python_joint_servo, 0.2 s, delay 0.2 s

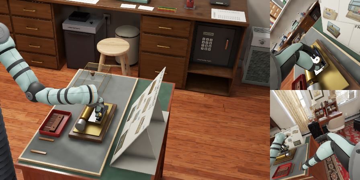R joints 18 71 -14 132 -110 38 -115, 411 -136 1079, -5 91 -41, 99 1 -10, 81, tips 13 -10 103, 18 89 104, 3 90 105. L joints 49 5 23 72 18 -156 153, 519 398 900, 0 0 -100, 41 -91 0, 27, tips 13 -19 104, 18 -59 105, 3 -59 105. Torso joints 275. Base. Camera 1328 -485 1894, -46 67 -58, 80 59 4
right.servo_j([0.312, 1.245, -0.248, 2.299, -1.914, 0.666, -2.004])
right.gripper.move(0.081)
right.move_thumb(0.013, -0.010, 0.103)
right.move_index(0.018, 0.089, 0.104)
right.move_middle(0.003, 0.090, 0.105)
left.servo_j([0.854, 0.089, 0.408, 1.252, 0.308, -2.730, 2.670])
left.gripper.move(0.027)
left.move_thumb(0.013, -0.019, 0.104)
left.move_index(0.018, -0.059, 0.105)
left.move_middle(0.003, -0.059, 0.105)
torso.move(0.275)
base.move(0.000, 0.000, 0.000)

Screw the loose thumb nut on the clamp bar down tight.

right.servo_j([0.312, 1.245, -0.247, 2.299, -1.915, 0.666, -2.003])
left.servo_j([0.860, 0.077, 0.430, 1.254, 0.247, -2.688, 2.614])
left.gripper.move(0.017)
left.move_thumb(0.012, -0.025, 0.104)
left.move_index(0.018, -0.053, 0.105)
left.move_middle(0.003, -0.054, 0.105)
